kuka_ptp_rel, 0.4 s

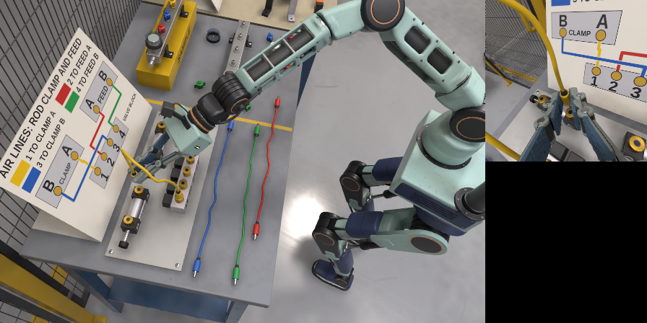R joints -3 59 52 79 126 -10 7, 635 524 131, 40 72 -57, 87 -50 -2, 15. Torso joints 329. Camera 276 804 936, 19 -47 -86, -85 -52 10

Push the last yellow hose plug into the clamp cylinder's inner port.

PTP_REL {A1 -1.84, A2 0.47, A3 -2.76, A4 -0.03, A5 -0.55, A6 2.22, A7 1.53}
GRIP(6.9)
